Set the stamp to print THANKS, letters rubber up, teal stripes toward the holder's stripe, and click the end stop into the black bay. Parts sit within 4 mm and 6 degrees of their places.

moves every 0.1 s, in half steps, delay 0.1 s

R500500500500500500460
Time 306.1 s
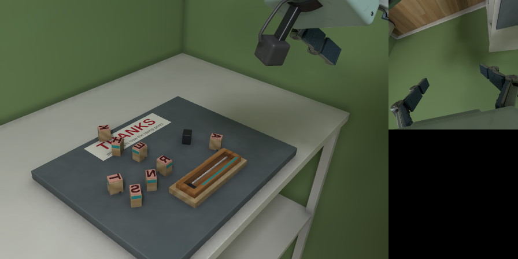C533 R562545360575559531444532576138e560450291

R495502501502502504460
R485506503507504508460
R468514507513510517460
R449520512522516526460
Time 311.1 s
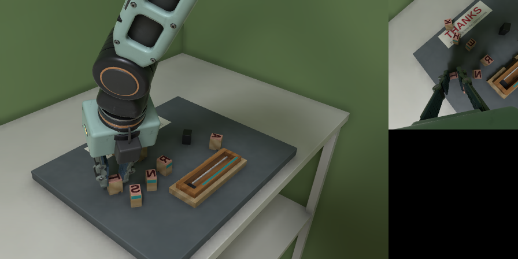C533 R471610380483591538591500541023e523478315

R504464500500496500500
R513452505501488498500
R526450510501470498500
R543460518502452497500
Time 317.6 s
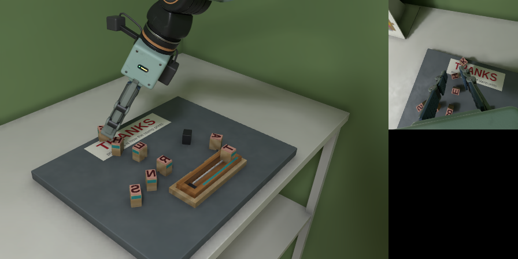C533 R467601408455589506513500599038e563507354

hold
hold
R502516501
R503532499500498500500
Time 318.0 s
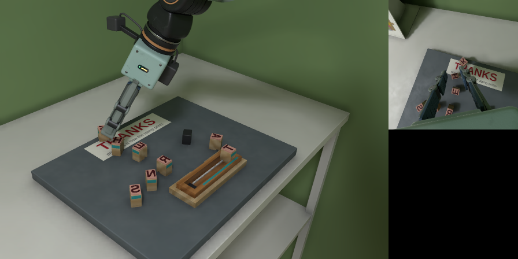C533 R467601409455589506513500599038e563506354

R501538498
R500530500
R500522500
R500516500
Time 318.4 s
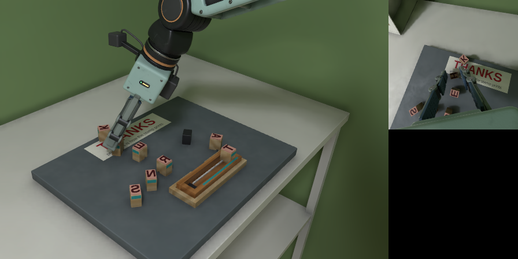C533 R467609408455589505512500599038e563510355

hold
hold
hold
R500500500498500499462
hold
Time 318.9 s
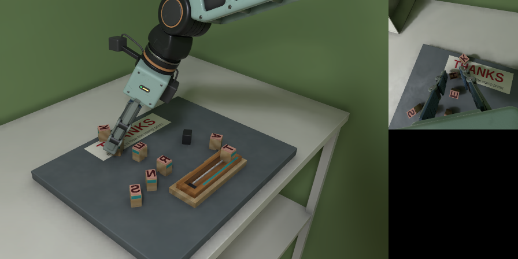C533 R467610408455589505512500599038e562511355

hold
hold
hold
hold
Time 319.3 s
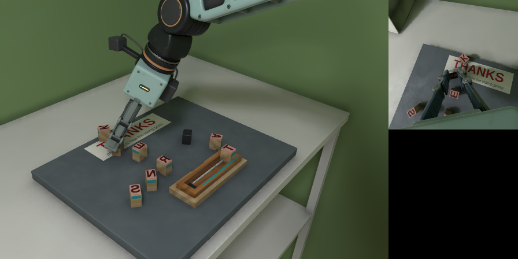C533 R467610408456590505512501599023e562512356

R500492500
R500480500
R505464499502498501500
R514452496502492501500
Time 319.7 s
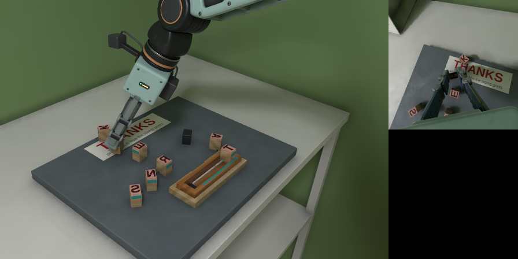C533 R467608409456589505512501599023e562511355

R532450493502482501500
R553460489504470500500
R572474483506460501500
R590484480506450501500
